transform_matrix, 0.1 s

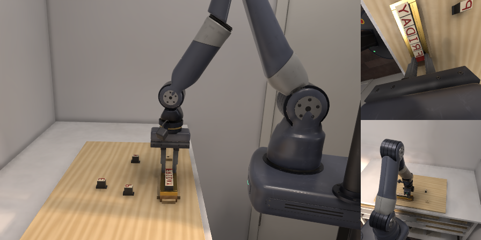R 409 52 862, 1 0 -100, 96 28 1, 21. Base. Camera 188 870 1269, 22 -93 -29, -97 -24 4
matrix: -0.285 0.959 0.011 0.409 0.959 0.285 -0.002 0.052 -0.005 0.010 -1.000 0.862; gripper: 0.021
base: 0.000 0.000 0.000

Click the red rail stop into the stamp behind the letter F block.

matrix: -0.285 0.959 0.011 0.408 0.959 0.285 -0.002 0.052 -0.006 0.010 -1.000 0.863; gripper: 0.038
